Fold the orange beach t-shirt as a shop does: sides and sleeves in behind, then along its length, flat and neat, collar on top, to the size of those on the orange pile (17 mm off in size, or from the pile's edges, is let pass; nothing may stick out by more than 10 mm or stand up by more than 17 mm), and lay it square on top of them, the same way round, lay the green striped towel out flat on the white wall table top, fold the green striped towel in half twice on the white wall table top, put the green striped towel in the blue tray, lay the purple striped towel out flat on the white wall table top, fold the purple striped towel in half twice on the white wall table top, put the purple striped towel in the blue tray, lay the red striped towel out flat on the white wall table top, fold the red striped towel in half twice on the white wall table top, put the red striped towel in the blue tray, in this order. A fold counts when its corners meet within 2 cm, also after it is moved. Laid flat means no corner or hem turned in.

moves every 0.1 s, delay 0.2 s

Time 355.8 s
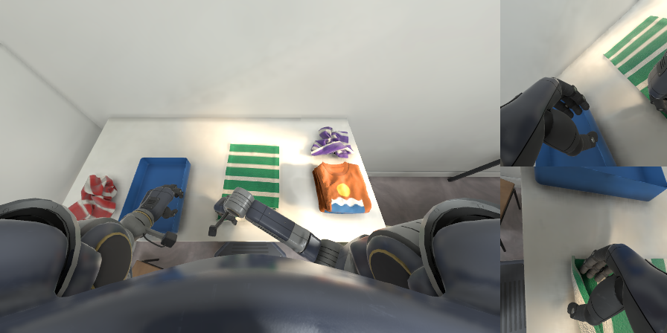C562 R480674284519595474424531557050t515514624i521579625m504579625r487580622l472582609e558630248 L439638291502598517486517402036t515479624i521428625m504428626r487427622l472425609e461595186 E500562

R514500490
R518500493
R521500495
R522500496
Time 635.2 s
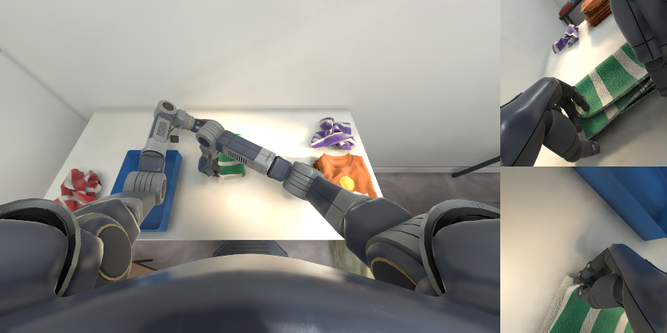C562 R468657328542591502410542495000t512542624i522554627m504559628r488578622l473583609e539608298 L462657368522598502403522493031t512493624i521431626m505463606r491468596l480464592e428610293 E500562

R500499499t502486500i499513499m500508500l500500499 L495497502r500500497l502501496
Rt499498500i501502500r500501500 L493496503l502501496
R498498499t498504501i501496501m500499501 L491495503l502500496e493493506
R497498499 L489495501l502500497e492493505
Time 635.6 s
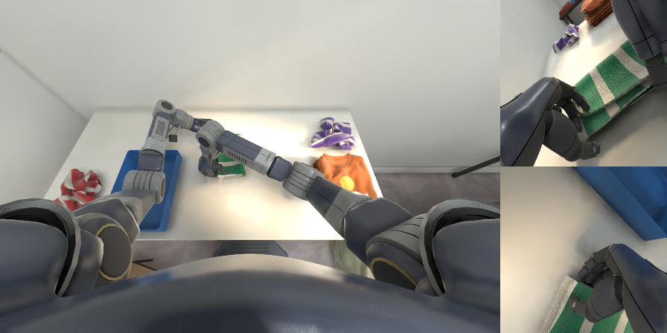C562 R468657328542591502410542495035t517521624i520573624m504569624r488568622l472571609e539608298 L460656369522597502403522493031t513493624i521431626m505463606r491469590l480466587e428610294 E500562

R497498499 L489494500
R496497499t500501500 L489493500500500499500
R496497499 L489494499500500496500
R496497499 L489495499501500493500
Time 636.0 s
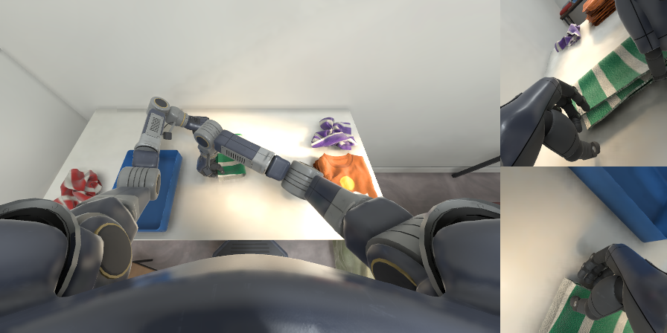C562 R467657328542591502410542495029t515525625i521569625m504568625r488569622l472571609e538607298 L455654370522597502403522493031t513493624i521431626m505463606r491469590l481466583e425607295 E500562

R496498499 L491497499501500492500
R498498499 L494498499501500493500
hold
R501499499
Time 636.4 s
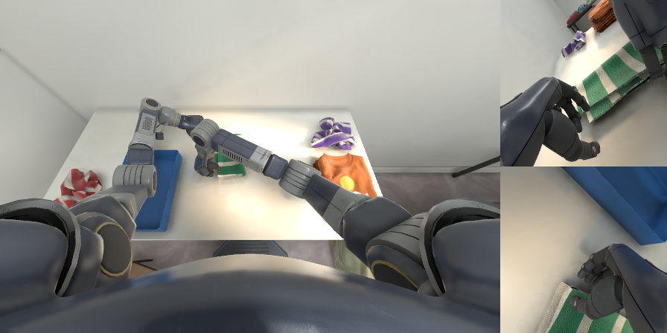C562 R465656328542591502410542495028t515525625i521569625m504568625r488569622l472571609e536606299 L451652370531595502405531493031t513493624i521431626m505463605r491469590l481466583e423605297 E500562

hold
hold
R499491497500501501500
R497481495500502503500
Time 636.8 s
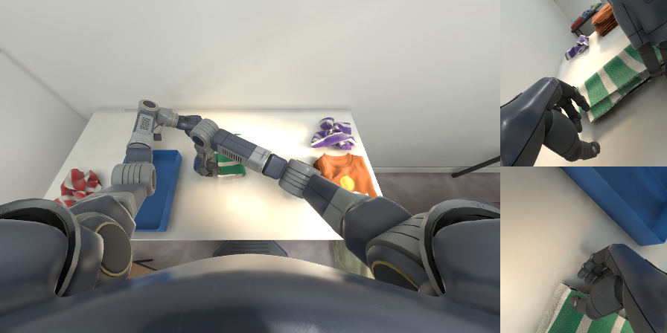C562 R464656328542591502410542495028t515525625i521569625m504568625r488569622l472571609e536606299 L450652370534594503406534494031t513493624i521431626m505463605r491469590l481466583e423605297 E500562

R497473493500503504500
R500469491500505505500
R506469491500508506500
R513472492500510507500
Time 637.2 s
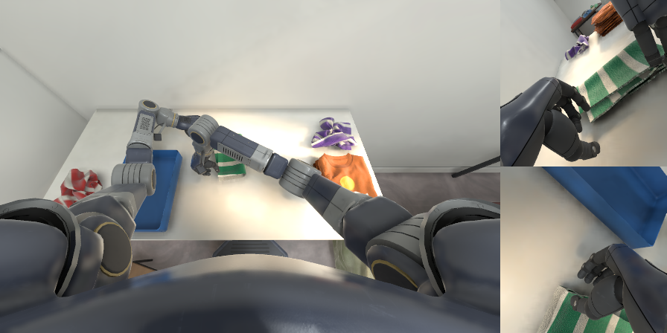C562 R463649326539592501408539498028t515525625i521569625m504568625r488569622l472571609e536606299 L450652370534594503406534494031t513493624i521431626m505463605r491469590l481466583e423605297 E500562

R521475492500511507500
R528476492501512507500e526513491
R533478493501513507500
R536481493501514507500
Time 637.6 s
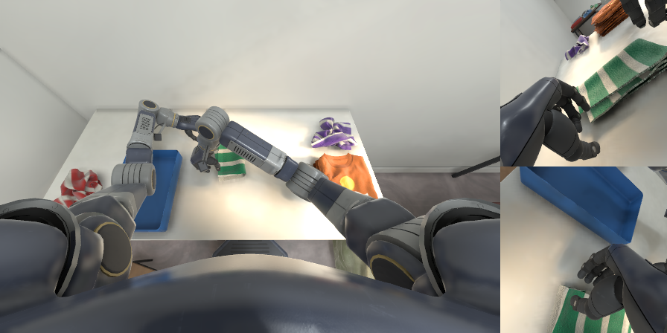C562 R468637323529596497405529511028t515525625i521569625m504568625r488569622l472571609e543610297 L450652370534594503406534494031t513493624i521431626m505463605r491469590l481466583e423605297 E500562

R537483493502514507500
R537484494502514506500
R535486494502514505500
R533487495502513504500
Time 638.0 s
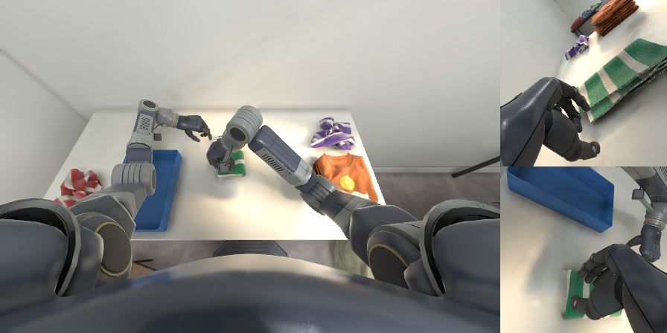C562 R482628320517598495407518532028t515525625i521569625m504568625r488569622l472571609e554617289 L450652370534594503406534494031t513493624i521431626m505463605r491469590l481466583e423605297 E500562

R532487495502513503500
R533488495502513503500
R533489495502513503500
R533489495502514503500
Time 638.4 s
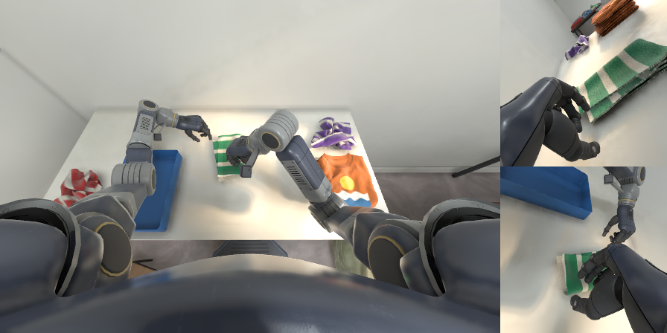C562 R496622318508600495414510551028t515525625i521569625m504568625r488569622l472571609e560623279 L450652370534594503406534494031t513493624i521431626m505463605r491469590l481466583e423604297 E500562

R534490495502514502500
R534492496502514502500
R532493497502513502500
R528495496502511501500
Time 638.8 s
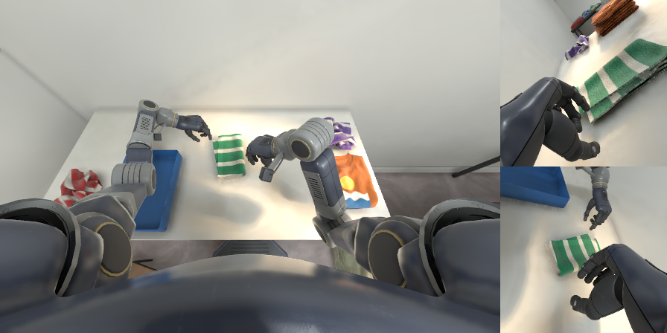C562 R511617316503600497427504568028t515525625i521569625m504568625r488569622l472571609e562626269 L450652370534594503406534494031t513493624i521431626m505463605r491469590l481466583e423604297 E500562

R522496497501509500500
R516497498500507500500
R509499499
R503500499
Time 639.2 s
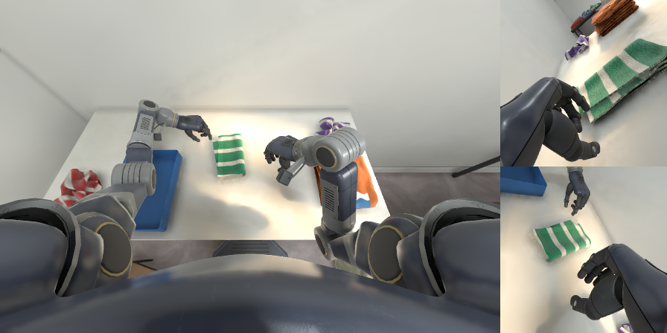C562 R522615315500600500440500580028t515525625i521569625m504568625r488569622l472571609e562628261 L450652370534594503406534494031t513493624i521431626m505463606r491469590l481466583e423604297 E500562

hold
hold
hold
hold
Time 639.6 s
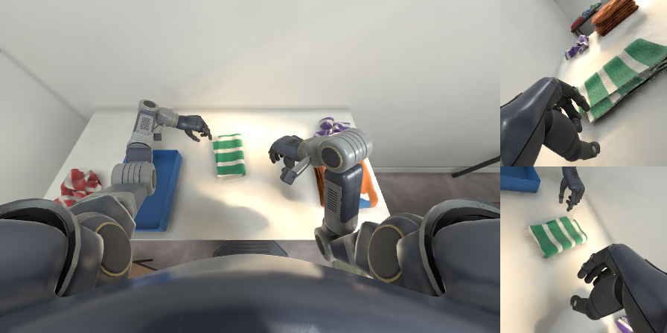C562 R525615315500600500442500582028t515525625i521569625m504568625r488569622l472571609e562628260 L450652370534594503406534494031t513493624i521431626m505463605r491469590l481466583e423604297 E500562

R500500499
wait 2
R495501503 L497496498t502490500m499468520r497461532l493469525
R490503509500499500500 L494494496t502486500l492462526
R485505515499498501500 L490491495t502486500
R481506519498498501500 L488489495500500499500t501497500i500502500m500494502r499490503
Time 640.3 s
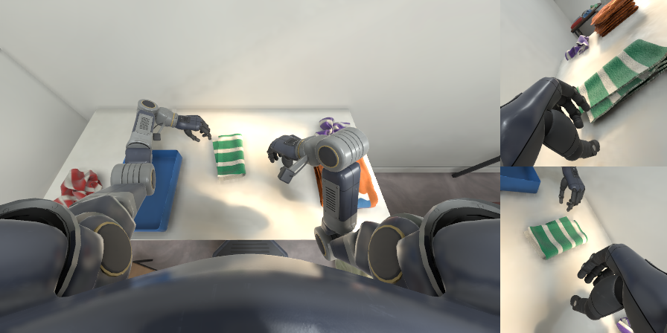C562 R523615317500600499442501581028t515525625i521569625m504568625r488569622l472571609e562628261 L449651370534594503406534494034t513488624i521431626m505446620r489450613l477451602e422604297 E500562

R477508522498498501500 L486488494500499499500t501489498i499508498m500502499
R475509524498497501500 L485487494t500495500i500502500m500500499
R474510525499497501500 L486488493t500498500i500497500m500498500
R474510525499498502500 L487489494t500502501
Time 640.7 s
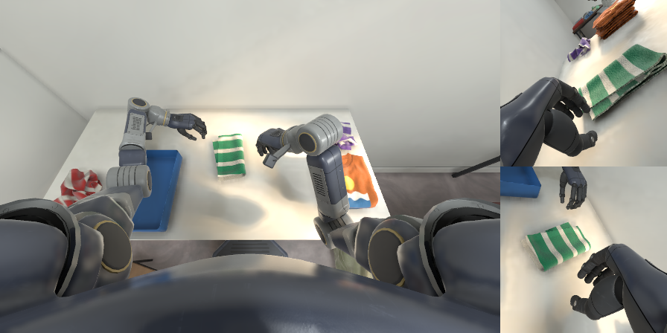C562 R514619326499600496439503579028t515525625i521569625m504568625r488569622l472571609e562626269 L443647368535594503407535493026t515475624i521435625m504433625r487430622l473428609e420605295 E500562

R475511525499498502500 L490491494500500499500m500499501
R476511526499498502500 L492492495
R475511527499498502500 L493495496
R474511528499498502500 L495496497500499500500
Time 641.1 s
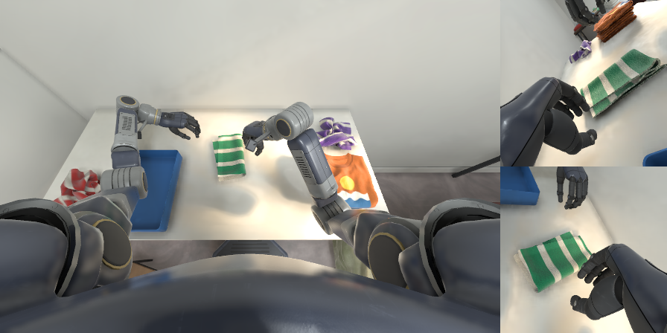C562 R503624337498600493436504577028t515525625i521569625m504568625r488569622l472571609e561623278 L438643366535593504407536493030t515476624i521431625m504431625r487430622l473428609e417605294 E500562

R472512529499498503500 L496497496
R471512531499498503500e491484525 L496497496
R470511532499497503500 L496496496500500499500
R470512533499498503500 L496496497
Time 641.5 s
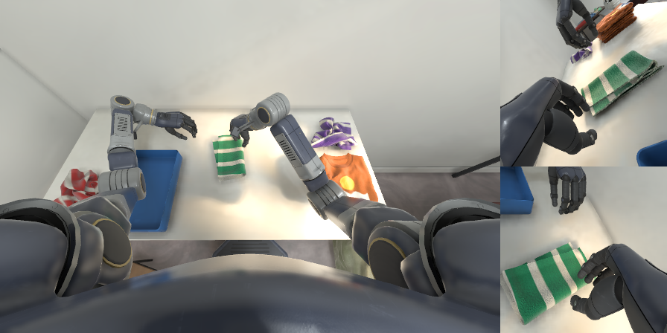C562 R490629350495599490434504575028t515525625i521569625m504568625r488569622l472571609e558618287 L436641364536593504407536492030t515476624i521431625m504431625r487430622l473428609e416605293 E500562

R470513533498498503500 L497497497
R471513532499498503500 L497497497500499500500
R473514530499499503500 L498498497
R476515527499499502500 L498498497
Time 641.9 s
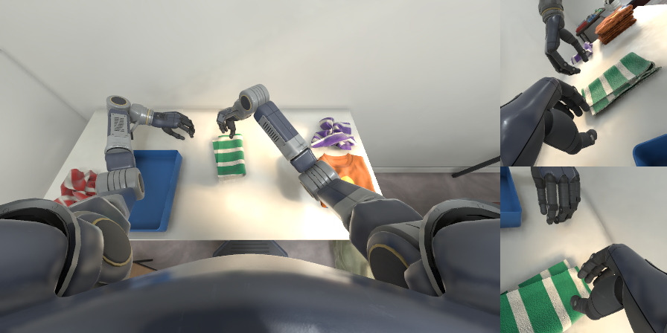C562 R476635364492599486431505572028t515525625i521569625m504568625r488569622l472571609e551609299 L434640363536593504407537492030t515476624i521431625m504431625r487430622l473428609e415605292 E500562

R480516523500499502500 L499498497
R484518518500499502500 L499498498
R490520512 L500498498500500499500
R494522508
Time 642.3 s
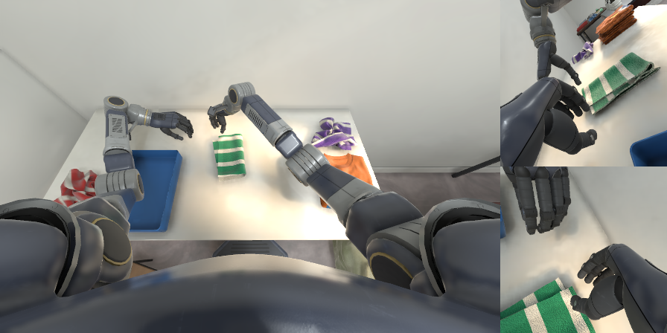C562 R466642375490598484429504570028t515525625i521569625m504568625r488569622l472571609e541600306 L433640363537593504407537491030t515476624i521431625m504431625r487430622l473428609e415605291 E500562

R498526503500500500500
R501528499498499499500
R504521496497499497500
R506512495498499497500
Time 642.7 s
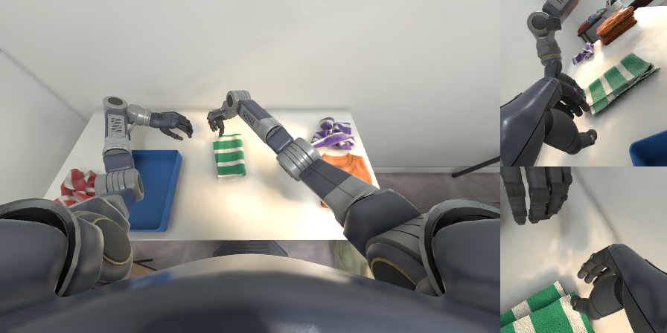C562 R463653379490598482429505570028t515525625i521569625m504568625r488569622l472571609e534595307 L432640363537593504408538491030t515476624i521431625m504431625r487430622l473428609e415605291 E500562

R505505496499499498500
hold
hold
hold
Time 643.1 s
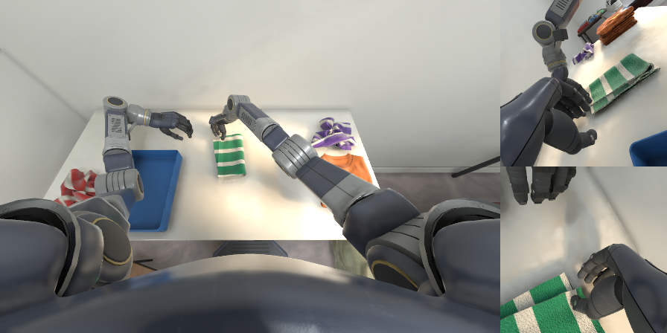C562 R465658378494598479428510568028t515526625i521569625m504568625r488569622l472571609e531592308 L432640363537593504408538491030t515476624i521431625m504431625r487430622l473428609e415605291 E500562

hold
hold
R502499497
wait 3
R502498497t500504500i500496500m500496500r500496500l500496500
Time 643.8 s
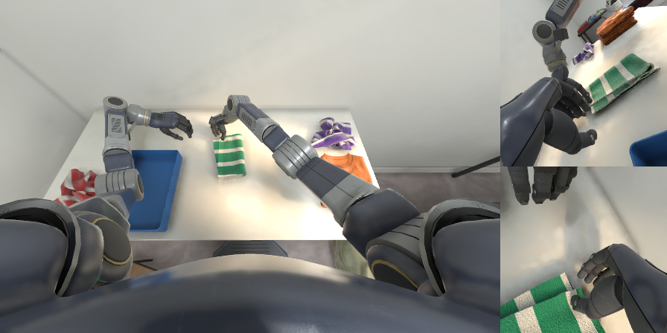C562 R465658377494598479428510568028t515526625i521569625m504568625r488569622l472571609e531593308 L432640363537593504408538491030t515476624i521431625m504431625r487430622l473428609e415605291 E500562

R503498497t500505500i500495500m500495500r500495500l500495500
R504498497t500505500i500495500m500495500r500495500l500495500
R504498497t500505500i500495500m500495500r500495500l500495500
R503498497t500505500i500495500m500495500r500495500l500495500
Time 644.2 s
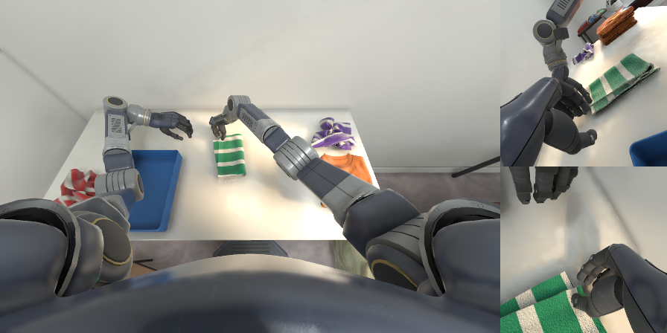C562 R465658377494598479428510568020t515529625i521565625m504564625r488565622l472567609e532594308 L432640363537593504408538491030t515476624i521431625m504431625r487430622l473428609e415605291 E500562

R503499497t500505500i500495500m500495500r500495500l500495500
Rt500505500i500494500m500495500r500495500l500495500
Rt500505500i500494500m500495500r500495500l500495500
Rt500505500i500494500m500495500r500495500l501495500
